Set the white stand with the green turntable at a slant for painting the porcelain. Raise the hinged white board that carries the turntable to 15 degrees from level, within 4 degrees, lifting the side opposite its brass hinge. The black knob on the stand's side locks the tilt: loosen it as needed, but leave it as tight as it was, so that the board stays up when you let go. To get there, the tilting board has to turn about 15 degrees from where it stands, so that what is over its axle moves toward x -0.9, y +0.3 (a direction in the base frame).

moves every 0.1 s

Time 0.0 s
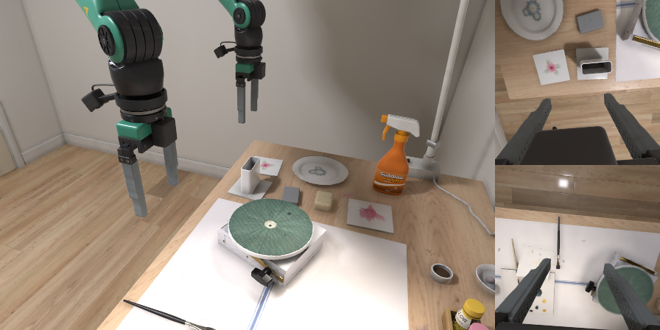C531 R463581359500600500536500593080e432477389 L501586459500600500464500407080e468482487

hold
B500496501
B501486503
B503472506
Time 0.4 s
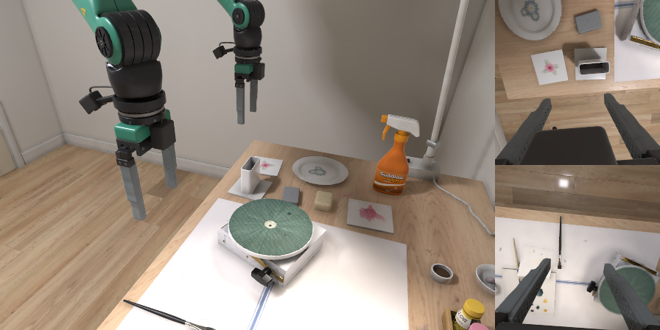C531 R463581356500600500536500593080e431477387 L500586456500600500464500407080e467482485

B504458509
B505448512
B505442514
B506440514
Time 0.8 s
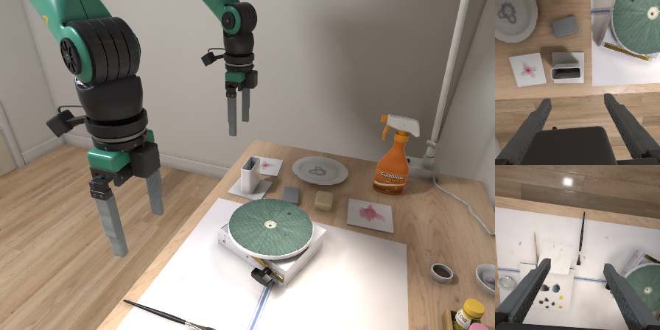C531 R461581336500600500532500595080e429477368 L494586437500600500468500405080e461482467

B506441513
B505446512
B504454511
B503465508
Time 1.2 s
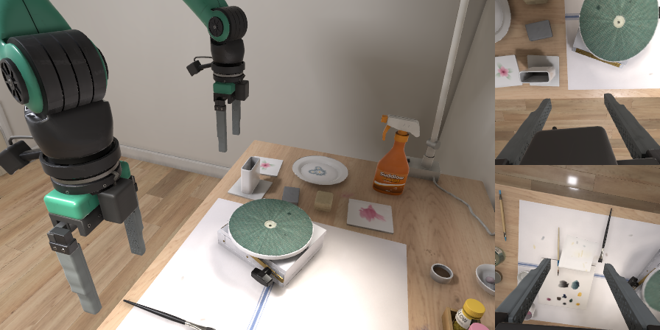C531 R460581316500600500529500596080e427477346 L490586419500600500471500404080e455482446

B502478505
hold
hold
R501501501500500500497 L501500501 B500500500
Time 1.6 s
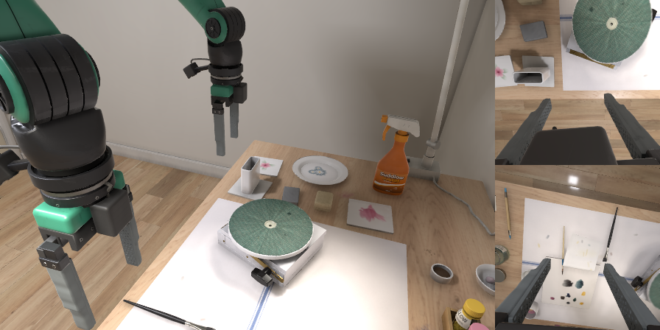C531 R460581314500600500528500596080e426477341 L489586416500600500472500404080e454482441

R505501499496498500500 L502501496500502497500
R510503499492495500492 L505502492500505494500
R518505500487492498500 L509503490501508490500
R523507498484489497496 L511503487501511488500
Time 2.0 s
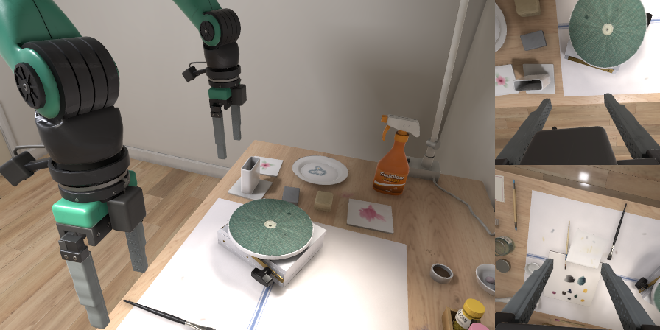C531 R464582313501599490523509597068e428477343 L491587413507600501466503406080e453482439

R526507497482487495500 L511503485502513486500
R527508497482486494495 L511502484502514486500
R527507497483486492500 L510500484502514486500e477522502
R526506498484486492495 L509499484502514486500e474526506
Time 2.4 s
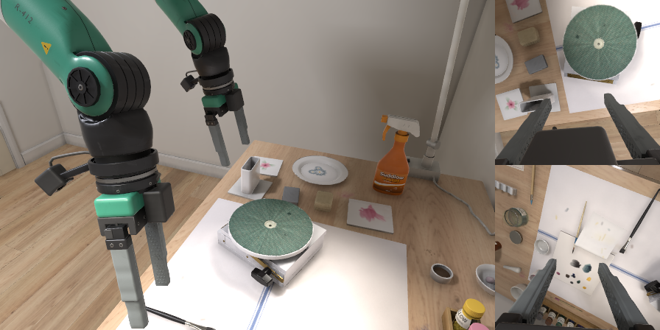C531 R473585312511595471508528596058e429482350 L495587408523597500452512413080e448485437

R525505498485485491500e484528521 L508497486502513487500
R523503499486485490495e484525518 L507496486502513487500
R522502500486485490500e483522516 L506494487503513487500
R522500501487484489495e487516512 L505492487503513487500
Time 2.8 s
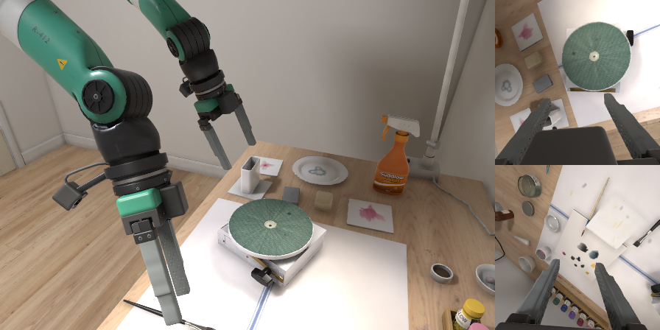C531 R481586311528587459496544590048e424490357 L497586403538593499442523422080e440492439

R521499502488484489500 L505491488504513486500
R520498504488483488495 L504490488504513486500
R519496506489482488500 L504488488504513486500
R517494508489482488495 L503487489504513486500
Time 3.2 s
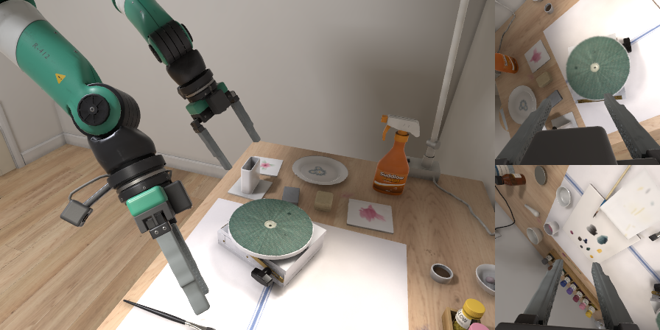C531 R488585313548576455485557581038e419495360 L498582399552585496435536433080e434496441

R516492509490482488500 L502484489504513486500
R515490510490482488496 L501483489504513486500
R513489510491483489500 L500483490504511487500
R511489510492484491500 L499484492504510488500
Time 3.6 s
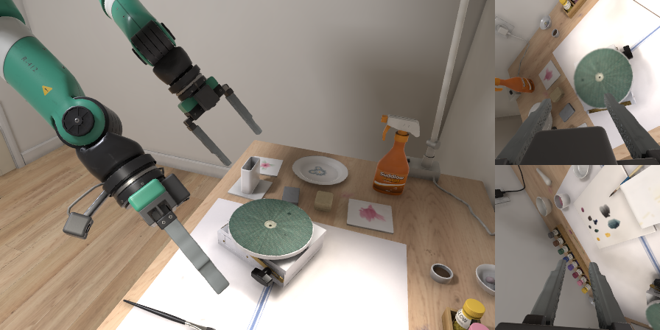C531 R493581316566563459478568570034e413499362 L499576395564576492433550445080e428501444

R509488510493486491500 L498484493503509489500
R508487511493486491500 L498484493503509489500
R507485513493485491500 L497482493503509488500
R508481515493483490500 L497478492504510487500
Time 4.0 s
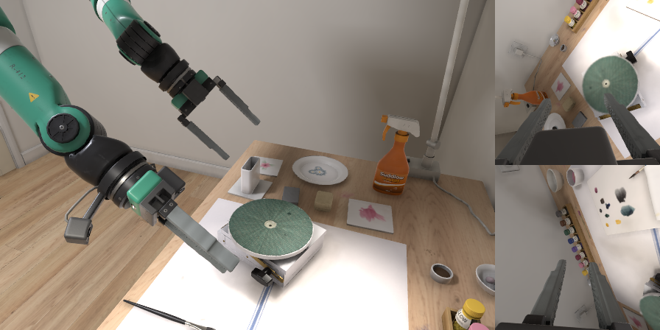C531 R496577320578553467474576559034e409502362 L498570393572568487435561454080e423503447

R507478518492481490500 L496475491504511485500
R506476519492481490500 L494473491504511485500
R505474520492480490500 L493471491504511484500
R505472520492480490500 L492470491504510484500
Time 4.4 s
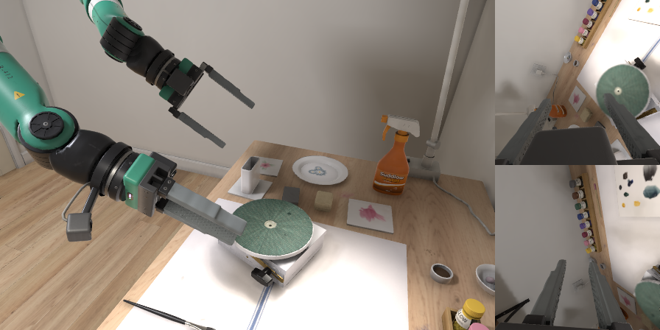C531 R498569327590540482471584545034e403505363 L496561390581555480442574466080e418506451

R504469520491480490500 L491469491504510484500
R502469520491480491500 L490468491503510484500
R501467521491480491500 L489466491503511484500
R500466520491479492500 L488465491503511484500
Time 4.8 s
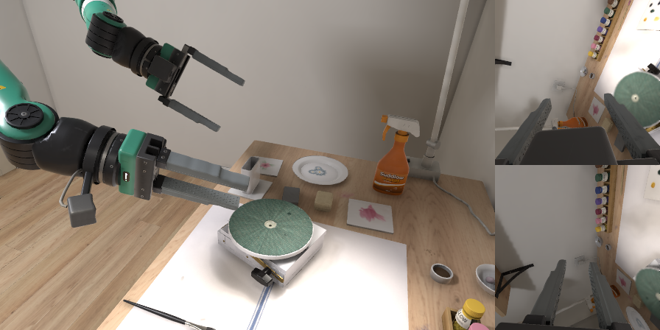C531 R499558334596529500472591529034e399506363 L492550387587540472453585476080e414509456

R500465520491479494500 L486464490503511484500
R499464519490479495500 L486463490503510483500
R499463520490479497500 L485462490503510483500
R498462519489479499500 L484462490503510483500
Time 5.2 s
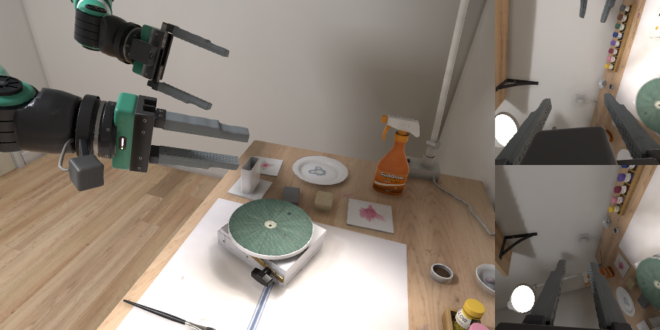C531 R499545340594526521472595511034e397507363 L487537383589524462468593484080e410510461

R498460520489479501500 L484461489503511483500
R498458520489480503500 L484460488503510483500
R499461520490482504500 L487465490502509484500
R499466518492486504500 L490470491502507487500
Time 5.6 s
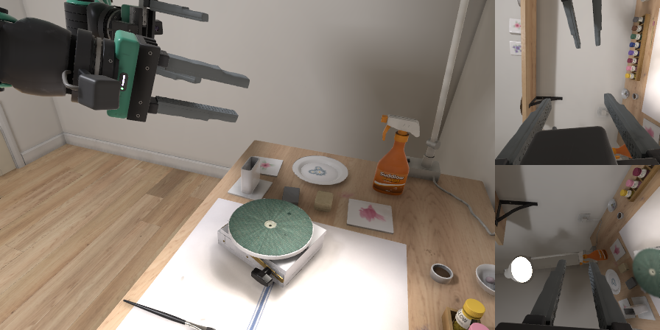C531 R498533346588532536468595494034e398506362 L483526380588510453483598490080e408511466

R500478513495491503500 L494481495501505492500
R500488507 L496490497
R500496503 L499497499500501498500
R500499501500499500500
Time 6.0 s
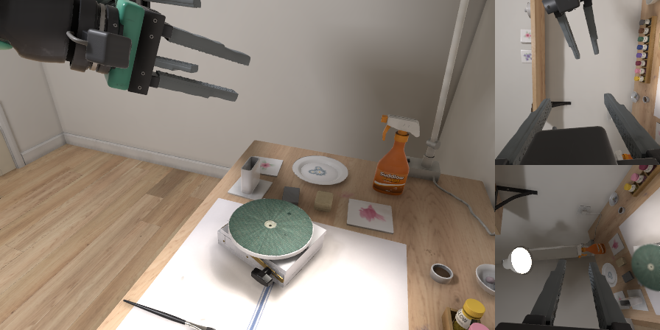C531 R498528350584536542467593487034e399506361 L481521379586505449490599491080e408511467

L500500500
hold
hold
R500502500 L500503500
R500506500e500507500 L500506500e500506500
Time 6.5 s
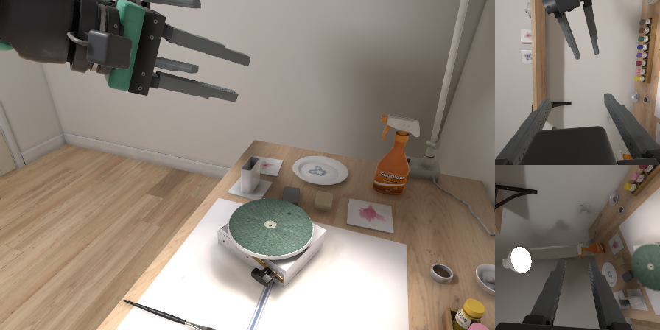C531 R498528350583536542467593487034e399506361 L481521379586504450490599491080e408511467

R500511500e500512500 L500511500e500512500
R500516500e500517500 L500515500e500517500
R500519500e500520500 L500519500e500520500
R500523500e500523500 L500523500e500523500
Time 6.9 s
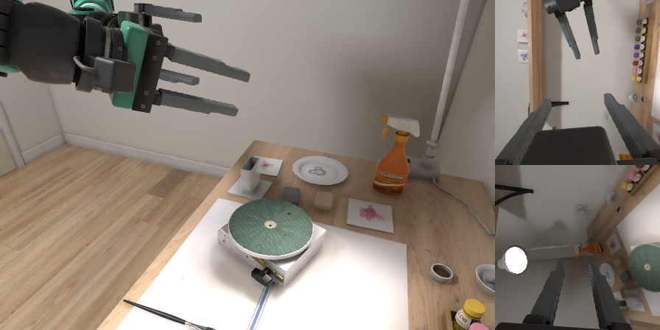C531 R498534350583536542467593487034e399510361 L481527379586504450490599491080e408516467

R500527500e500525500 L500528500e500525499
R500531500e500526500 L500531500e500526499
R500531500e500526500 L500531500e500526499
R500529500e500526500 L500529500e500526499
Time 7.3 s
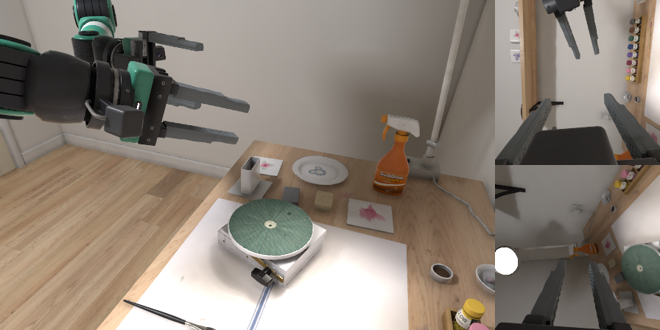C531 R498544350583536542467593487034e399519361 L481537379586504450490599491080e408525467

R500527500e500526500 L500527500e500526500
R500526500e500526500 L500526500e500526500
R500526500e500526500 L500526500e500526500
R500525500e500526500 L500525500e500526500
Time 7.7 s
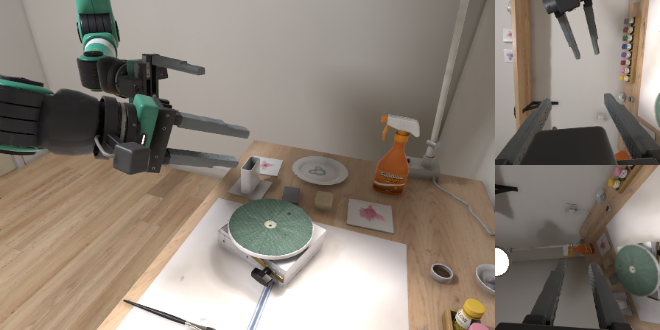C531 R498553350583536542467593487034e399528361 L481546379586504450490599491080e408534467

R500525500e500526500 L500526500e500526500
R500525500e500526500 L500525500e500526500
R500526500e500526500 L500526500e500526500
R500526500e500526500 L500525500e500526500
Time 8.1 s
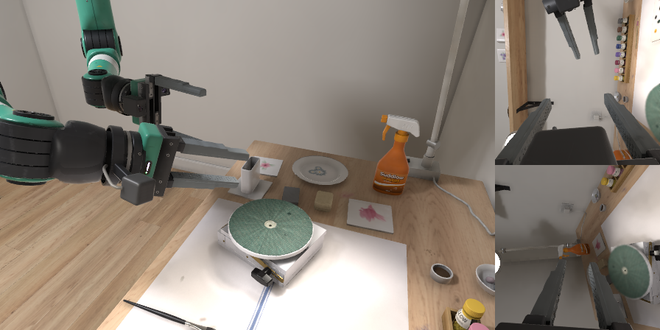C531 R498562350583536542467593487034e399537361 L481555379586504450490599491080e408542467

R500525500e500526500 L500525500e500526500
R500525500e500526500 L500525500e500526500
R500526500e500526500 L500527500e500526500
R500527500e500526500 L500527500e500526500
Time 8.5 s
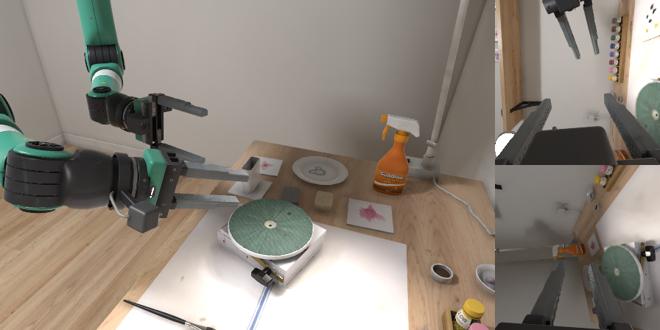C531 R498571350583536542467593487034e399546361 L481564379586504450490599491080e408551467

R500526500e500526500 L500526500e500526500
R500525499e500526500 L500525500e500526500
R500526499e500526500 L500526500e500526500
R500526500e500526500 L500526500e500526500
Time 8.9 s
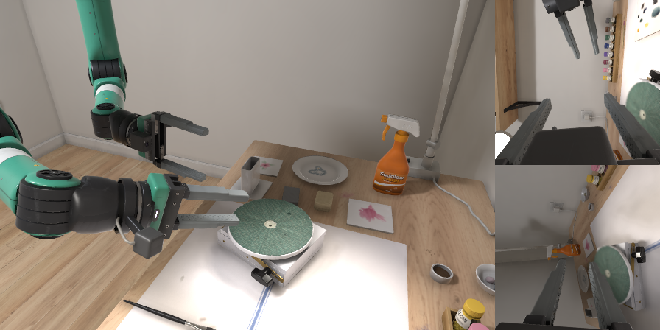C531 R498580350583536542467593487034e399555361 L481573379586504450490599491080e408560467

R500525500e500526500 L500525500e500526500
R500526500e500526500 L500526500e500526500
R500525500e500526500 L500525500e500526500
R500526500e500526500 L500526500e500526500
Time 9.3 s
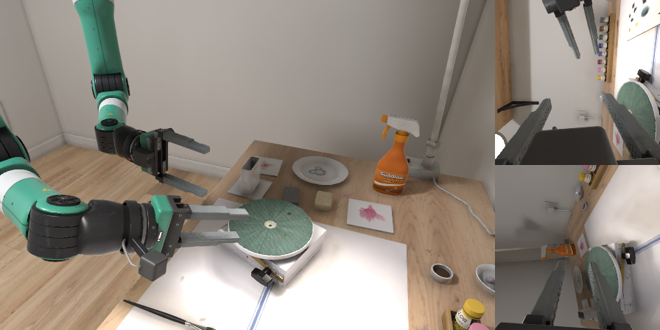C531 R498588350583536542467593487034e399564361 L481582379586504450490599491080e408569467

R500526500e500526500 L500526500e500526500
R500527500e500526500 L500527500e500526499
R500526500e500526500 L500526500e500526500
R500525500e500526500 L500525500e500526500
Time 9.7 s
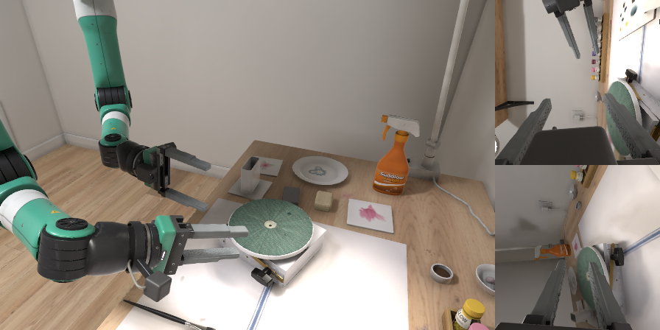C531 R498596350583536542467593487034e399573361 L481590379586504450490599491080e408578467

R500525500e500526500 L500525500e500526500
R500525500e500526500 L500525500e500526500
R500526500e500526500 L500526500e500526500
R500526500e500526500 L500527500e500526500
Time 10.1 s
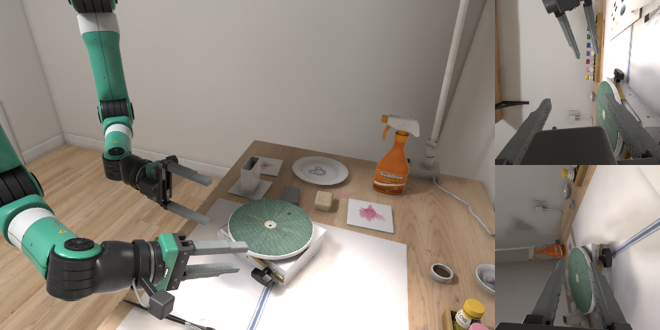C531 R498606350583536542467593487034e399582361 L481600379586504450490599491080e408587467

R500526500e500526500 L500526500e500526500
R500525500e500526500 L500524500e500526500
R500522500e500526500 L500522500e500526500
R500518500e500525500 L500518500e500525500
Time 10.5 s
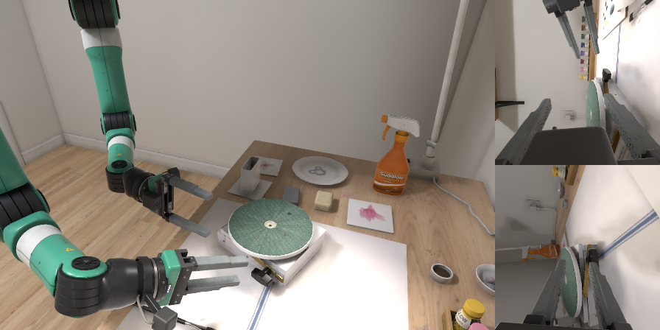C531 R498614350583536542467593487034e399590361 L481608379586504450490599491080e408596467

R500514500e500519500 L500514500e500519500
R500510500e500512500 L500510500e500512500
hold
hold
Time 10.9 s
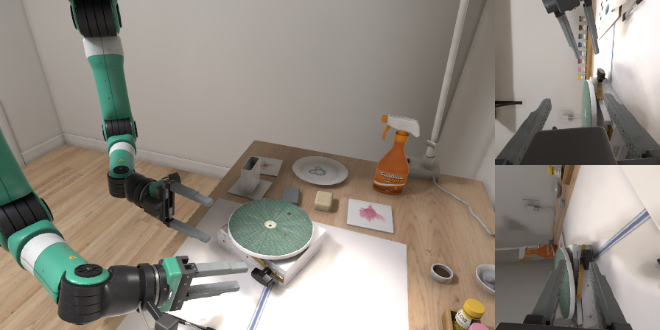C531 R498617350583536542467593487034e399596361 L481611379586504450490599491080e408601467

hold
hold
R506510505499495499500 L511501495502502498500
R512518511499489499500 L523502489504504495500
R518522515499486498500 L532502484505505493500
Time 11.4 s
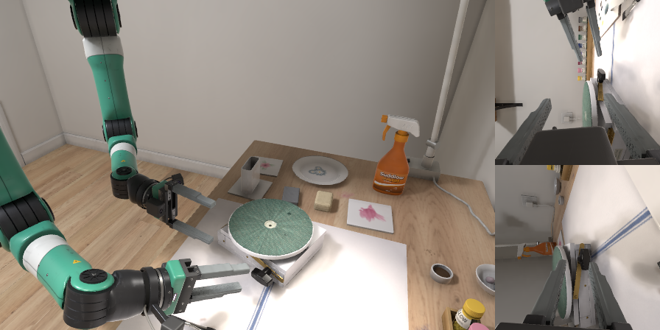C531 R499620351581535546468593485034e402594359 L484611377585503448492599493080e409601465

R519520516499486498500 L534502482506505493500
R518517517499488499500 L531502482505504495500
R517515517499491499500 L528502483504504496500
R515511514 L524501485
